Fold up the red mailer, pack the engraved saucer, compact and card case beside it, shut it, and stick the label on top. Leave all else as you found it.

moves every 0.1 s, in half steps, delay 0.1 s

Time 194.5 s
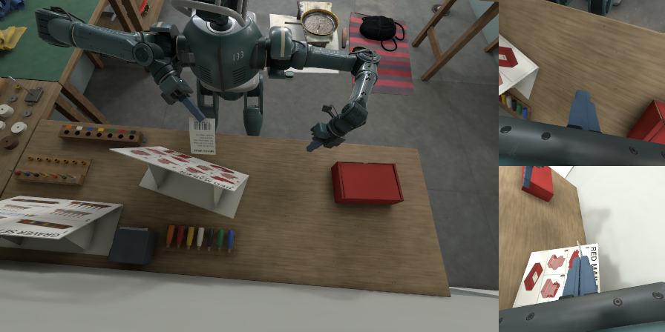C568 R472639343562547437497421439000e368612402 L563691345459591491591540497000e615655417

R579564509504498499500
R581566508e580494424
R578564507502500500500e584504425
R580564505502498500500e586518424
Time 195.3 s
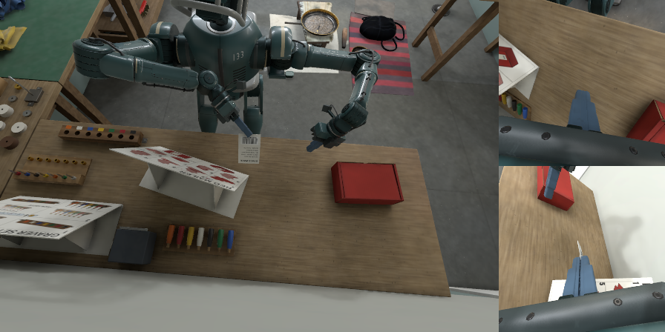C568 R508667345563549440498424435000e403614372 L563691345460591491591540497000e615655417

R568554450e567546462
R563548447e561544470
R537528466e535526485
R509508487
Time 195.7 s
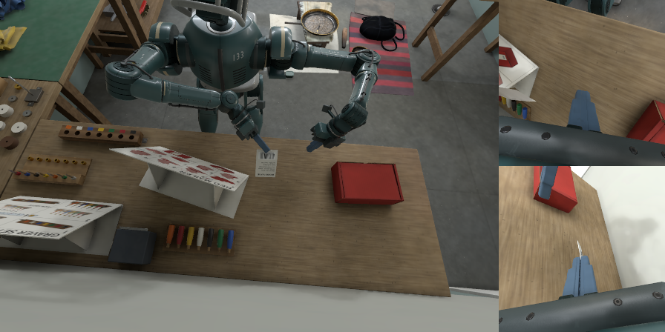C568 R523679335564549441498424434000e419624363 L563691345460591491591540498000e615655417

hold
hold
hold
R500500498
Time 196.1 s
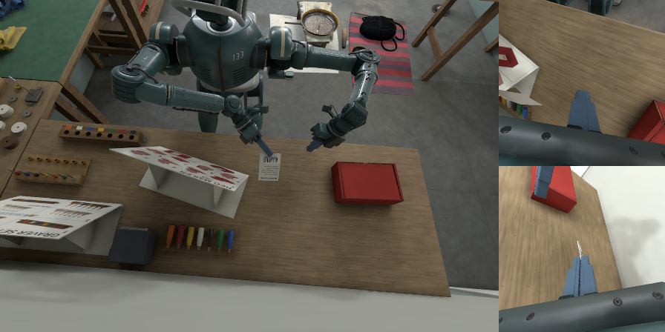C568 R525680333564549441498424435000e420625363 L563691345459591491591541497000e615655417

hold
L499498504
hold
hold
hold
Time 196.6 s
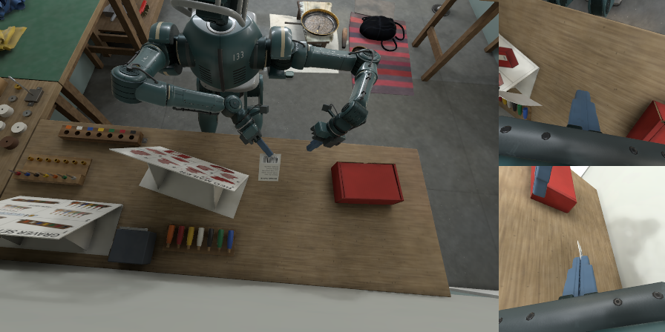C568 R525680333564549441498424435000e420625363 L563690345459591491591541498000e615655418

hold
B500502500
B500505500
B500508500
B501512500
B501515500
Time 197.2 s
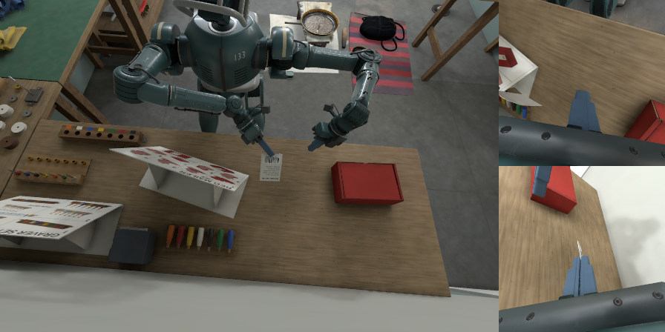C568 R527680333564549441498424435000e422625363 L565690345459591491591541497000e617655418

B501518499
B501521499
B501523500
B501526500
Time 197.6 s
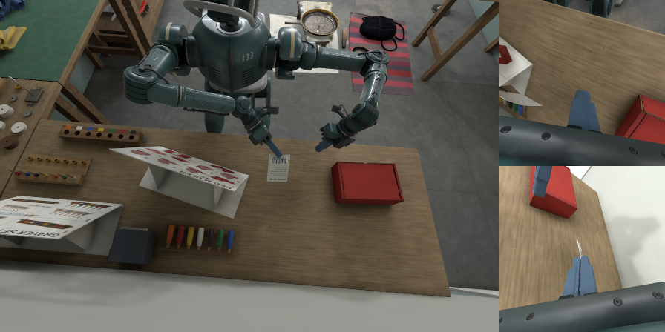C568 R534680332563549440498424435000e430625362 L573690344459591491591540497000e625655417

B501529500
B502530499
B502532499
B502534499
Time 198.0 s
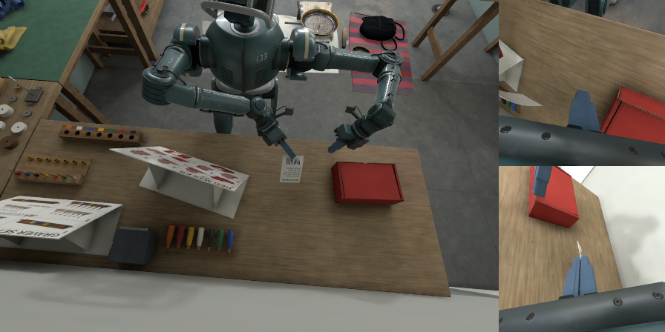C568 R547680331563549440498424435000e442625361 L585690343459591491591541497000e637655416

B501536500
B501536500
B502537499
B502538499
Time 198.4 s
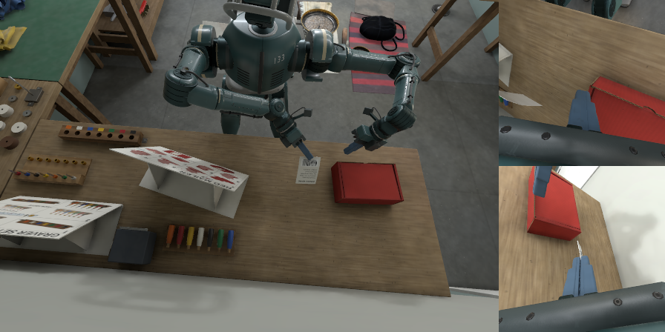C568 R562680330563549440498424435000e458625360 L601690342459591491591541497000e653655414

B502538499
B502538500
B502538500
B502538499
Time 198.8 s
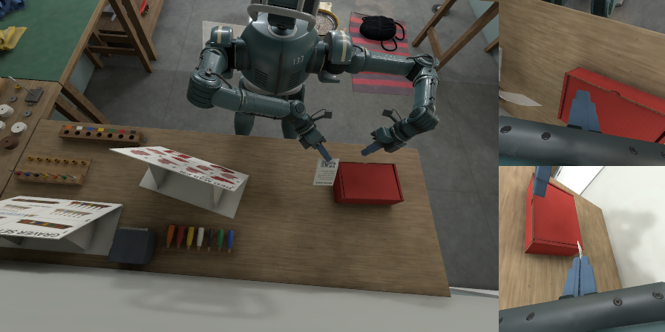C568 R579680328563549440497424435000e475625358 L617690340459591491591541497000e670655412

B502536499
B502535499
B501534500
B501532500
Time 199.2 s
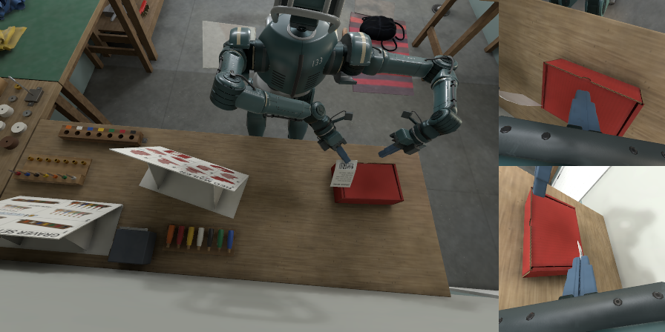C568 R595680327563549440497424435000e491625357 L634690339459591491591541497000e686655411

B501530499
B502528499
B502525500
B501523500
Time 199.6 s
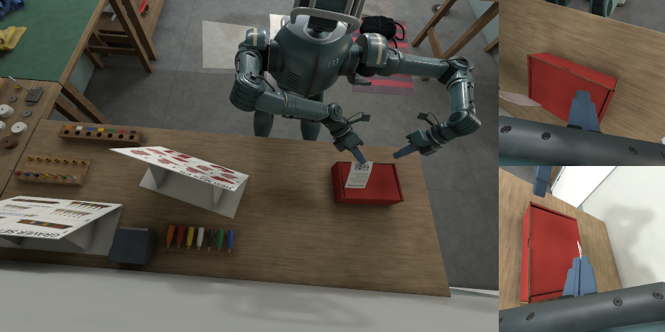C568 R608680326563549440497424435000e505625356 L647690338459591491591541497000e699655409

B501520500
B501517500
B501514500
B500511499
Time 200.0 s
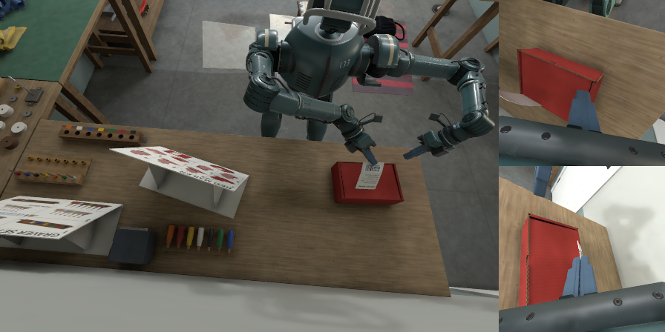C568 R618680325563549440497424435000e514625355 L656690337459591491591541497000e709655408

B500508499
B500505500
hold
hold
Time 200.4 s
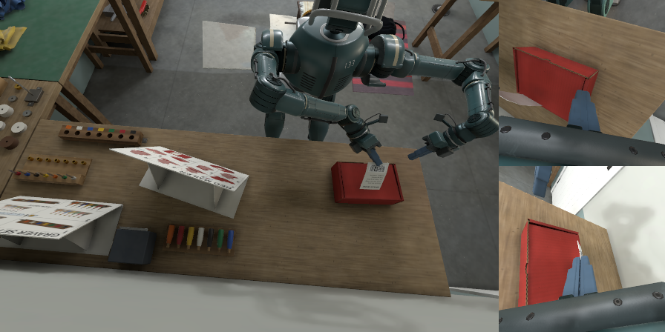C568 R621680325563549440497424435000e517625355 L660690336459591491591541496000e712655408

hold
hold
hold
R501510481 L473504482501500502500
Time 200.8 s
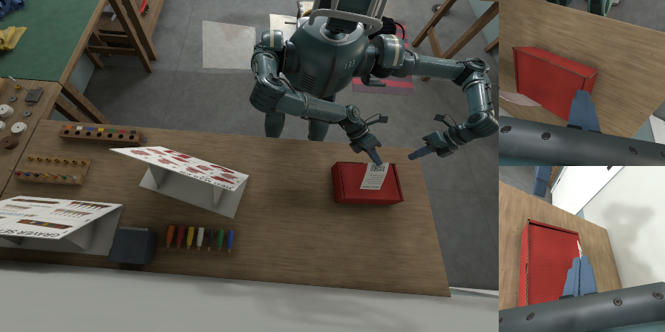C568 R621680325563549440497424435000e517625355 L660690336459591491591541496000e712655408

R503520466 L443508465501500504500
R504528468502498499500 L433510460502502506500
R502534485 L436508461502502506500
R500536508 L436508461502500506500
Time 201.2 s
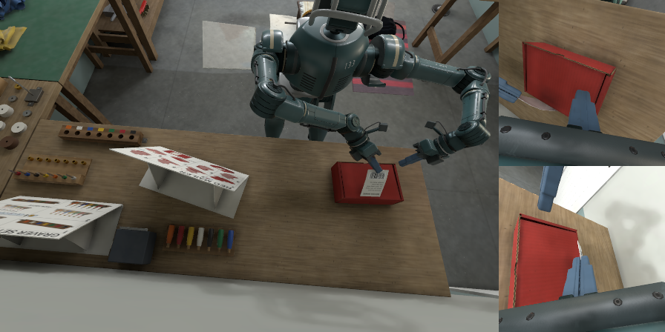C568 R622685319563550441498425434000e518628353 L648692329456590492590543496000e710656399

R501540527e506528490 L435508459502500506500
R502540532e510528491 L436508461501500504500
R501540529e510530491 L436508461501500504500
R501540518e508532492 L436510461502500506500
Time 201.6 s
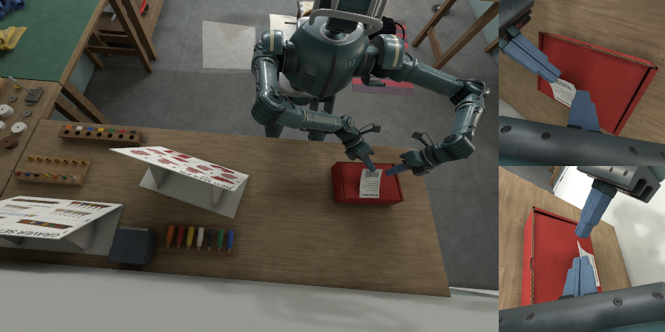C568 R622694324563550441498425434000e519635351 L634694320453588494589546497000e704657385

R499538513e504532493 L438510461502500506500
R501536510e507530494 L447516462499500504500
R500530508e507522496 L458522466499500504500
R502518506e501512498 L476532471
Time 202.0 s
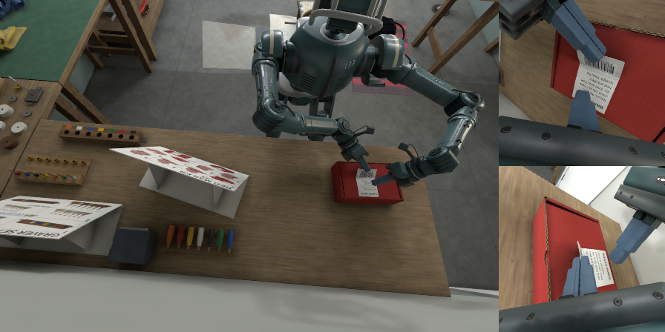C568 R622702327563549440497424435000e520642350 L621697312450587495587550497000e697659373

L491540475
L498540484
L501534496
L502520499
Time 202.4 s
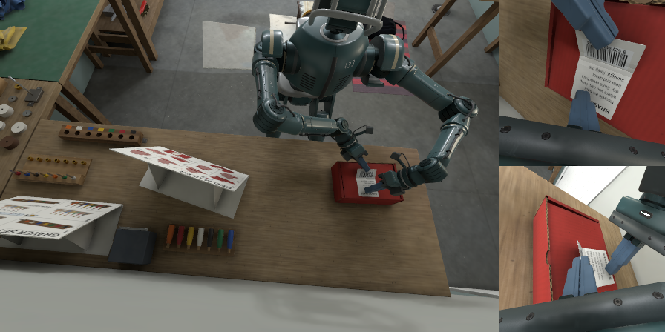C568 R622702327563548439497423436000e521643349 L619705307450586495586550497000e693662369

R501512502504500501510
R501512502506500500509
R499502498504500501511
R499496498
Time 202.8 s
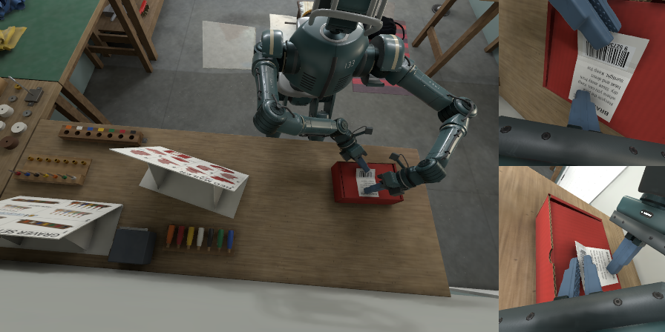C568 R622704327563549440497424435009e521644349 L619706307449586494586551497000e693663369

R497496503
R485488514
R473480522
R479484516
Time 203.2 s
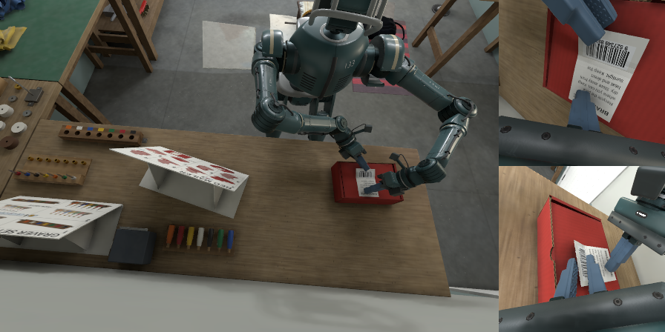C568 R620701329563550441498425434016e519642349 L619706307449586494586551497000e693663369

hold
hold
hold
R476486511500500500506
R449472520500500500516e451470511 L502508501e501492498
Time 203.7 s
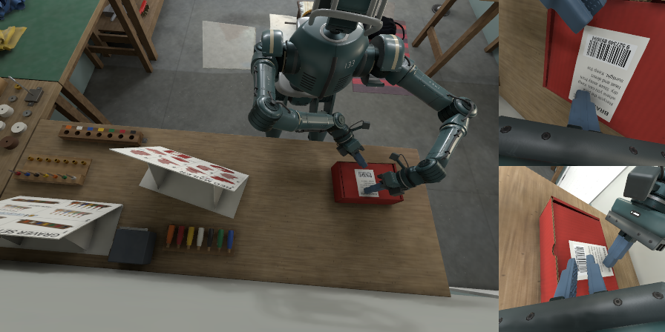C568 R618700331563550441497425434016e517641350 L619706307449586494586551497000e693663369

R435464521e439462518 L501498504
R433464520500500500513e430464523 L503490510
R434466517e431468527 L502486532
R438470515500500500524 L503492549
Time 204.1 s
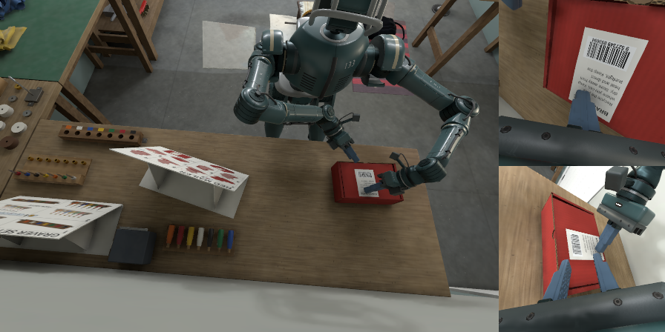C568 R605693335563549440497425434040e504634354 L619705308450586495586550497000e694662369

R441474512 L503510534
R442478507500500500536 L501522510
R443482505e440478541 L498518501
R445484502500500500540e441482543 L500508500
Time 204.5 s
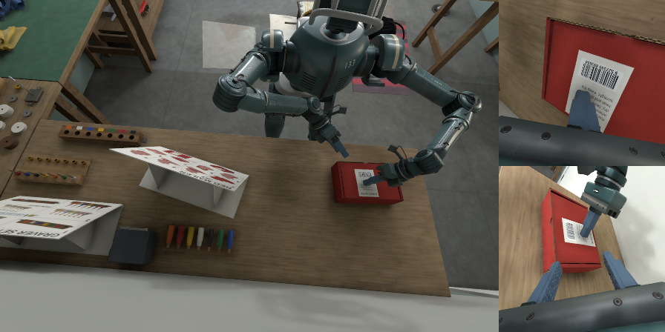C568 R592686338564549440497424435070e488630361 L620706315450586494586550497000e697662374

R448484499e437502542 L499498502
R452486500e440516539 L500488508
R471492501e463512524 L500484531
Re489504507 L502492547
